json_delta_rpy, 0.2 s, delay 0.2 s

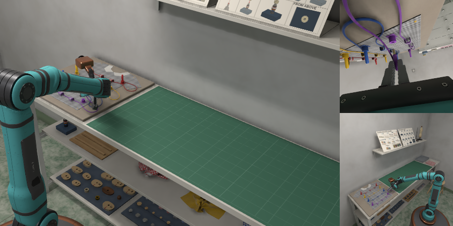R 529 436 96, 4 89 -46, -100 5 0, 9. Base. Camera -240 -1155 1054, 54 65 -53, 78 -62 4

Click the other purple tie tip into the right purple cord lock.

{"arm": {"position": {"x": -0.2, "y": 0.4, "z": -0.7}, "grip": 0.00}}
